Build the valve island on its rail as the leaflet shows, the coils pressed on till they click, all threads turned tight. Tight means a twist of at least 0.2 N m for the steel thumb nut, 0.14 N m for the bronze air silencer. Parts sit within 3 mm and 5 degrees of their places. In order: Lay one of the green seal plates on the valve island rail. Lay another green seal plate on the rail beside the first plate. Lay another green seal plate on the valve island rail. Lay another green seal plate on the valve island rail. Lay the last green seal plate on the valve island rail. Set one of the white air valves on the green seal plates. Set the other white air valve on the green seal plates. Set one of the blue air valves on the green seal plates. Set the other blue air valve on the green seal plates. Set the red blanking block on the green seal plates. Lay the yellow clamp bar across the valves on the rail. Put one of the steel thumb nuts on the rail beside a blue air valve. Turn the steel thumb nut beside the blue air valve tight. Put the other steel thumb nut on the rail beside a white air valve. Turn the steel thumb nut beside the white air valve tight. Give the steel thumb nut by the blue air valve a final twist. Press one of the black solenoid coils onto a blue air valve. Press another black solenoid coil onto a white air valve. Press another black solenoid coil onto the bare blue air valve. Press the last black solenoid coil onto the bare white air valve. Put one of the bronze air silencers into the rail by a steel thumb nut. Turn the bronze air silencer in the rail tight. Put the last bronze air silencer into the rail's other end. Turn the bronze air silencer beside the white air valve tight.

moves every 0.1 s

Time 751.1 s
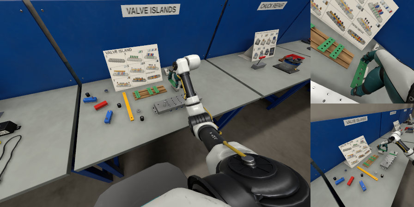C547 R539612401500600502462498592080t515499625i524594626m506594625r490542556l478542551e556605312 E477546

R546501459
R541508462
R534522467499500500500
R524532476
R512533487
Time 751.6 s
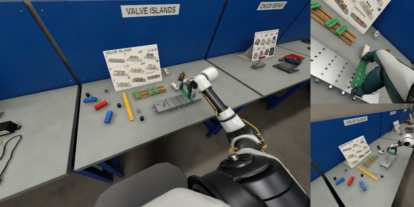C547 R556623385500600501462499592080t515499625i524594626m506594625r490543555l478542551e593601293 E477546

R503525495
R499513499
hold
hold
hold
R499501499
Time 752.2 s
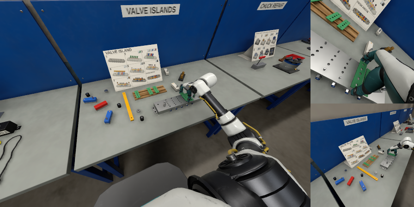C547 R557628385500600501462499592080t515499625i524594626m506594625r490543555l478542551e595602290 E477546

R499503499
R499505499t501508501
R499505499
R499503499
hold
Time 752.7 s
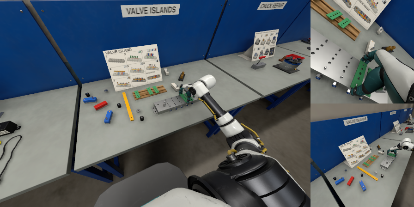C547 R557631385500600501462499592080t515499625i524594626m506594625r490543555l478542551e594604289 E477546

hold
hold
R499500499t500504500i500499500m500497500
R499501499t500499500i500499500m500499500
R500501499t500498500i500502500m500502500
Rt500496500i500502501m500504500
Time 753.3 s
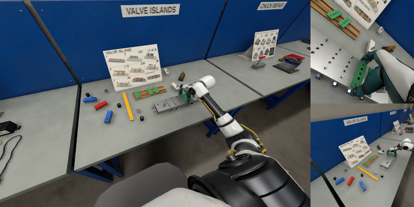C547 R557632385500600501462499592083t515497625i524595626m506595625r490543555l478542551e593604289 E477546

Rt500495499i500505500m500510500r500499502l500499501
R499496499i500506499r500498506l501497503
R499485499m500505500r500499504l501498505
R498473500t500498500r500497504l500499503
R491461503r500499505l500500502
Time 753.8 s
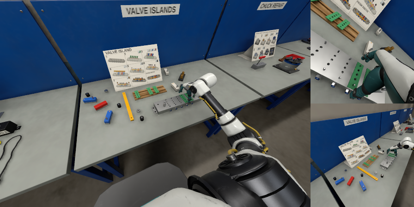C547 R557626385500600501462499592096t515491624i524602625m506604626r490541561l479539555e595602291 E477546

R483456508i500501500m500499500l500500502
R470465516r500501503
R458478523r500500502l500500502
R450491526
R447496527l500500502
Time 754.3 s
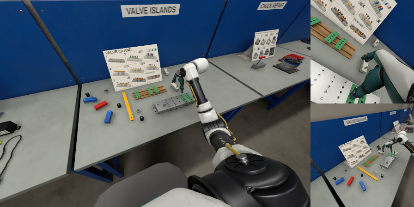C547 R543612393499600501462499592096t515491624i524603625m506603625r490540566l478539558e566607307 E477546

R447498526
R449499526l501500501
R449503526
R450509526
R460522520
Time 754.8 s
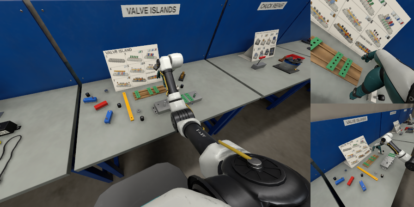C547 R513614409499600500461500592096t515491624i524603625m506603625r490540566l479539559e533600316 E477546

R472534514
R487535506
R496529501501499500500
R500517499
R501506499501500500500
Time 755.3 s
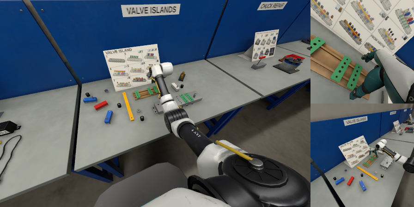C547 R505629413500600500460499592096t515491624i524603625m506603626r490540566l479539559e528601315 E477546

hold
hold
R500506499
R500514500500501500500
R500517500
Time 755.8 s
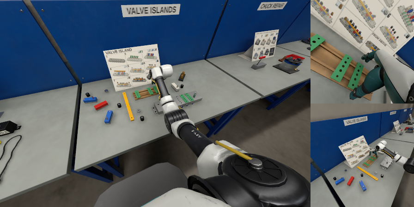C547 R506632413500600501461499592096t515491624i524603625m506603626r490540566l479539559e528602314 E477546

R499514499
R499507498
hold
R500498499
hold
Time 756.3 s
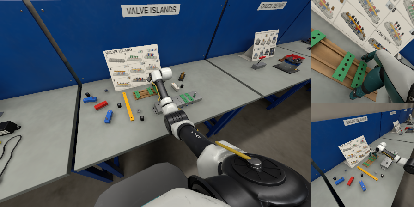C547 R506637413500600501462499592096t515491624i524603625m506603626r490540566l479539559e528603314 E477546

Rt500506500i500495500m500495500
Ri500489500m500489500
Rt500506500
Rt500505500i500497500m500495500
Rm500501500
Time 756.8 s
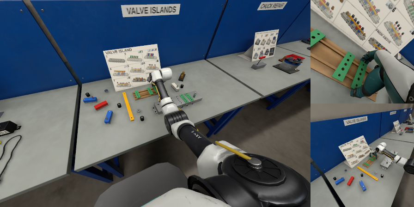C547 R506637414500600501462499592082t515497624i524594625m506594625r490540566l479539559e528603314 E477546

Rt500508502i499498501m500499500r500500498l500500499
Rt500511502i499495501m500495500r500500497l500500497
hold
R499497498i500494501r500500497l501501497
R499495498r500500497
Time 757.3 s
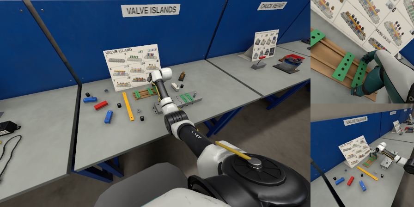C547 R506637413500600501462499592080t515499625i524594626m506594626r490540563l479539556e528603314 E477546

R500491498r500500497l501501498
R502481497i500495500r500500497l500500498
R506473494
R519473483r500501497l500500498
R533479472
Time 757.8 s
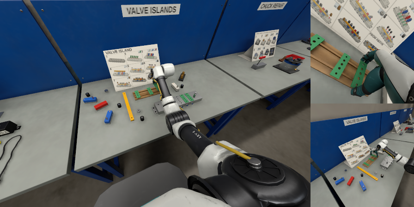C547 R510627410500600501462499592080t515499625i524594626m506594626r491540559l479540553e531604313 E477546

R543488464
R546494462r499501499l500501499
R546498461
R546499461
R544499463t500509501r500501499l500501499
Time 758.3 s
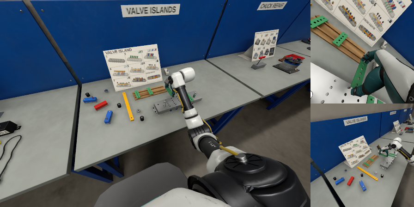C547 R533624391500600502462498592080t515499625i524594626m506594626r490541557l478541552e561615301 E477546

R540500466
R529504474
R516508484
R506506493
hold
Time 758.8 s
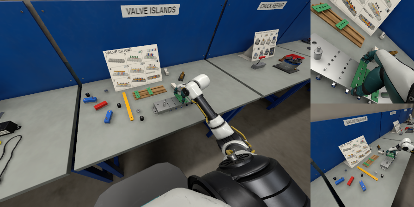C547 R546627380500600501462499592080t515499625i524594626m506594626r490542556l478542551e586610290 E477546

hold
hold
R500499499
hold
R499500499
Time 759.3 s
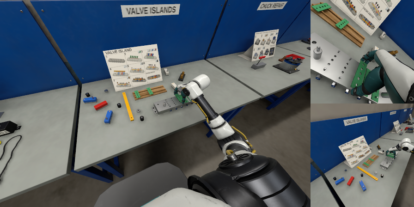C547 R547628380500600501462499592080t515499625i524594626m506594626r490542556l478542551e587610290 E477546

R499502499
R499505499
R499506499
R499504499
hold
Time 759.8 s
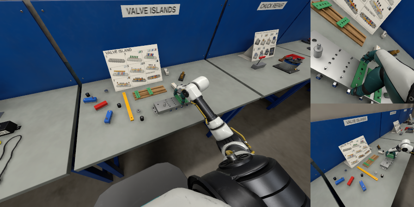C547 R547630380500600501461499592080t515499625i524594626m506594626r490542556l478542551e586611289 E477546

hold
hold
R500500499t501506501i499496501m500496500r500501500
R500502499t500502500i500499500m500499500
Rt500499500i500501500m500501500r500499500
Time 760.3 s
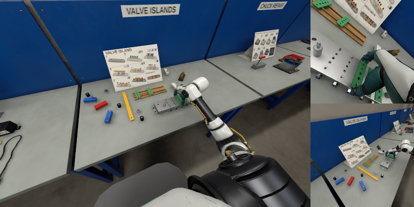C547 R547632380500600501462499592081t516498625i524595626m506595626r490543556l478542551e586611289 E477546

Rt499497500i500503500m500503500r500499500
Rt500495500i500505500m500505500
R498497499t500493499i500505500m500508500r500499504l500498504
R495487501t500496499i500505500m500506500l500499503
R488477505r500499507l501498506
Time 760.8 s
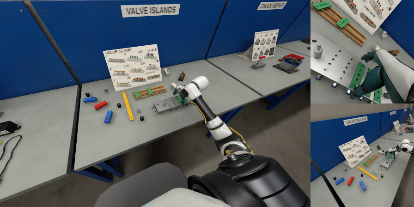C547 R546629381500600501462499592096t515491624i524602625m506603626r490541560l478541554e585612289 E477546

R473480513t500499500l500500503
R457489521r500500504l500500503
R446495527l500500502
R441497529r500500502
R440498529
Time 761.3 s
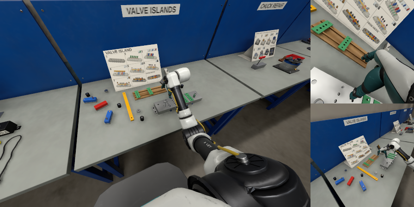C547 R521625394499600500461500592096t515491624i524603625m506603626r490540565l478540558e550616302 E477546

R441498529l500500501
R443499528
R446501527l500499501
R460506520l501499501
R474512512
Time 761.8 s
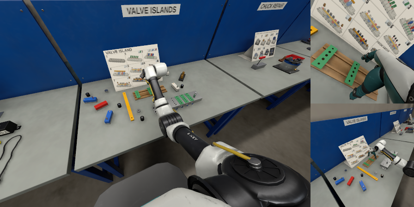C547 R496627407500600500461500592096t515491624i524603625m506603626r490540566l479539560e522604311 E477546

R488511505501500500500
hold
R500499499
R500499498501500500500
hold
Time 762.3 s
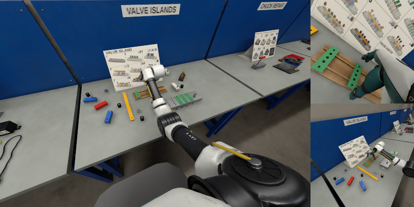C547 R494629408500600501461499592096t515491624i524603625m506603626r490540566l479539560e520603311 E477546

hold
R500504500
R500512501
R500516500
R500515499
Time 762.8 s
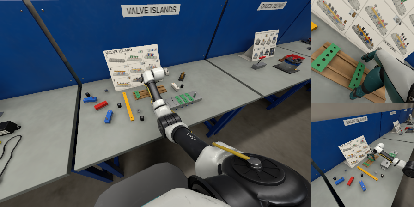C547 R494635409500600501461499592096t515491624i524603625m506603626r490540566l479539560e520604310 E477546

R500509499
hold
hold
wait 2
Rt500506501i500491500m500491500
Ri500489500m500489500
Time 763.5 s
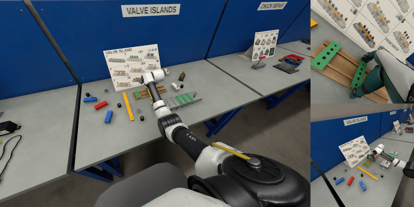C547 R494637409500600501461499592088t515494625i524597626m506598626r490540566l479539560e521604310 E477546

Rt500505500i500495499
Rt500503500i500498500
Rt500502501m500500499
Rt500506502i500496501m500498500r500500498l500500498
Rt500510502i500496501m500496500r500500497
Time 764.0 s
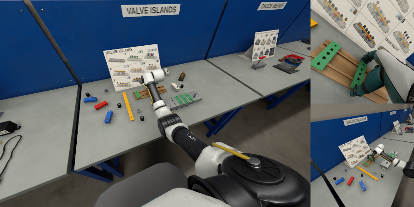C547 R494637409500600501461499592081t515497625i524593626m506593625r490540565l479539559e521604310 E477546

Rl501500497
Rt500508501i499496500r500500497
Ri499495500m500495500r500500497l501501497
Rr500500497
R499495498r500500497l500500498
R499487498m500496500r500500497l500500498
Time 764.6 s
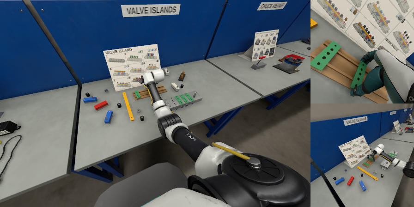C547 R494636409500600501461499592080t515497625i523592626m506593625r491540560l479540554e520604310 E477546

R500475499
R502462497r499501498l500501498
R508451492
R519450485
R534463474i500496500r500501499l500501499
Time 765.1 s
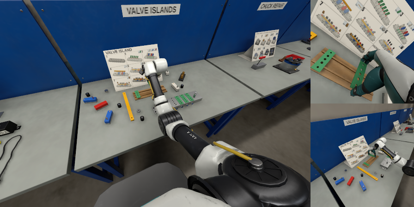C547 R498617406500600502461498592080t515497625i523592626m506593625r490541557l479541552e522602312 E477546

R546480464
R551492460
R552498459r500502499
R553501459499500500500
R549507462
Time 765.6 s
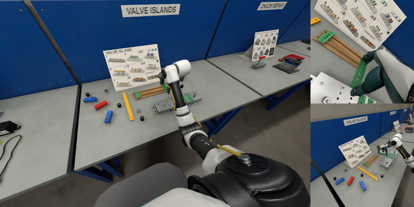C547 R524612386500600502461498592080t515497625i524592625m506593625r490543556l478542551e550615304 E477546

R541522467
R529533475
R514534486
R503525496
R499513499
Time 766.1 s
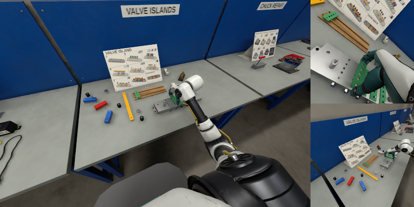C547 R536627376499600501461498592080t515497625i524592625m506593625r490543556l478542551e574617290 E477546

hold
hold
hold
hold
R499500500
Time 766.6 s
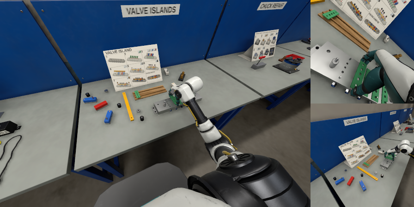C547 R537628376500600501461499592080t515497625i524592625m506593625r490543556l478542551e575618289 E477546

R498503501
R498505500
R499505499
R499503498
R499500499
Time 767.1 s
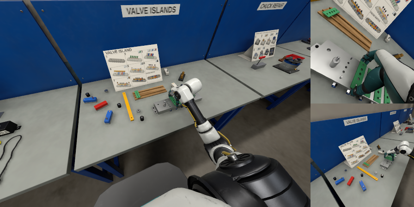C547 R537631377500600501461499592080t515497625i524593625m506593625r490543556l478542551e574619288 E477546

hold
hold
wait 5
R499500499t500504500i500498500m500498500
R499501499t501500500i500499500m500499500
R499501499t500498500i500502500m500502500
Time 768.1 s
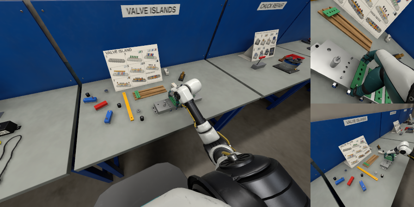C547 R536631377500600501461499592082t516496625i524593625m506593625r490543556l478542551e573619288 E477546

Rt500496500i500505500m500505500
Rt500495499i500511500m500511500r500499502l500499501
R500496499t500495499m500509500r500497503l500499504
R500484499t500498500i500504500m500505500r500499505l500499503
R497469500r500499503l501499506
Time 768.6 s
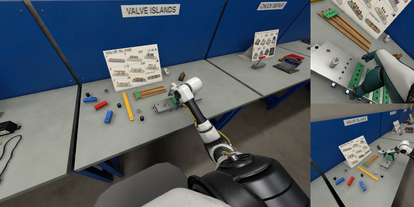C547 R536627377500600501461499592096t515490624i524603625m506603626r490541560l478540554e574618289 E477546

R486457503r500500502l501499504
R473454508r500500502l501499504
R457468513r500500502l500500502
R445484517r500500502
R439494518r500500502l500500501
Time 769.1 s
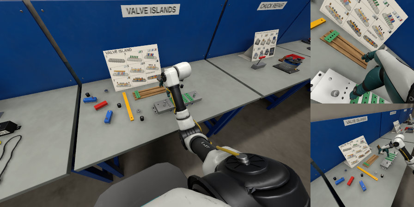C547 R517612383499600501461499592096t515491624i524603625m506603626r490541563l478539559e546616302 E477546

R438497518t500499500r500500502
R437498518r500500502
R437499518
R438500519r500499501
R439504519
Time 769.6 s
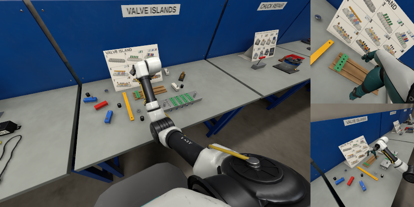C547 R484612394500600500461500592096t515490624i524603625m506603626r490540566l479539560e512605305 E477546

R448519515
R461534511
R478539506
R493532502
R500520499
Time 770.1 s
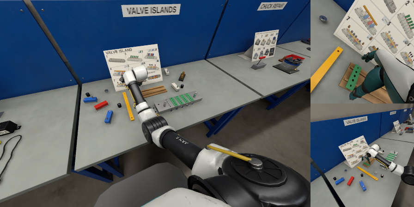C547 R470628398500600501461499592096t515490624i524603625m506603626r490540566l479539560e504601304 E477546

hold
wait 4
R500499499
hold
R500499499
hold
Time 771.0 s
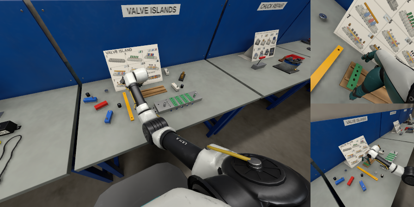C547 R470629398500600501461499592096t515490624i524603625m506603626r490540566l479539560e505602303 E477546

hold
R500506500
R500513500
R500516500
R500514499
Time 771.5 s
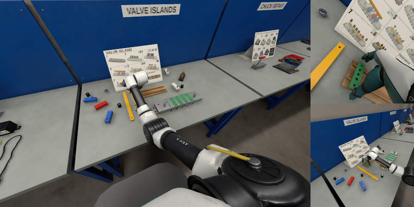C547 R470635399500600501461499592096t515490624i524603625m506603626r490540566l479539560e505603303 E477546

R500508498
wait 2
R499498499
hold
Rt500507501i500494501m500495500
Rt500512501i500488501m500489500
Rt499504501i500495501m500501500
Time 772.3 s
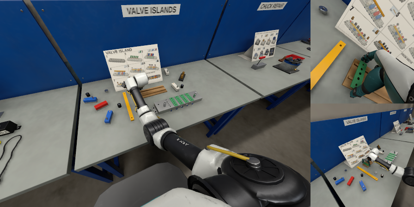C547 R470637399500600501461499592085t516497625i524596626m506598626r490540566l479539560e506604303 E477546

Rt500504501m500499500r500500499l500500499
Rt500508501i500499500m500499500r500500497l501500497
Rt500510501i500497500m500495500
Rt500507500r500500497l501501497
Ri499495501m500497500r500500497l501500497
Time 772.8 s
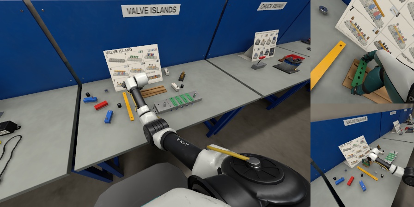C547 R470637399500600501461499592081t515501626i524597626m506597626r490540563l479539557e506604302 E477546

Rm500496500r500500497
R500495499r500500497l500500498
R500490499t500507500i500495500r500500497l500500498
R499480499
R500469498t500508501r499501498l500501498
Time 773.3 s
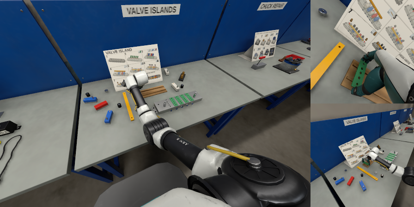C547 R470633399500600501461499592080t515501625i524595626m506596626r491540558l479539553e505603303 E477546

R505456496t501509501i500495501m500496500
R514450492
R530459485i500494501r500502499l500501499
R544474478
R553488474
